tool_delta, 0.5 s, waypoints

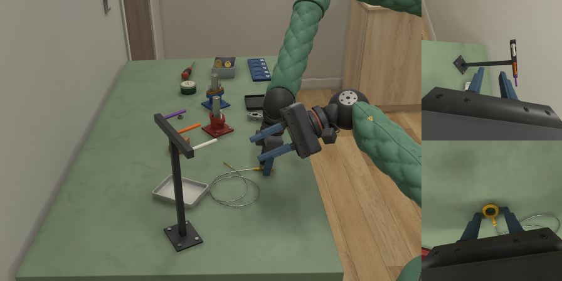R 128 762 1138, -17 99 -1, 6 0 -100, 50. L 82 515 842, -93 32 -16, -36 -87 35, 34. Camera 775, -2 50 86, 100 5 0

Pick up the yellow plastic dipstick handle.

R499500494500500500450 L496500498498499502500
